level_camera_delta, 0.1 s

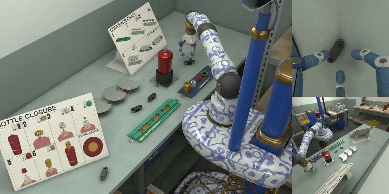R 258 1193 1840, 0 100 -1, -27 1 96, 48, tips 0 -32 147, 28 16 146, -27 16 147. Base. Camera 1253, 0 64 77, 100 0 0

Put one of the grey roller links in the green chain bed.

R501504500500500500501t500499500i501500500m500500500
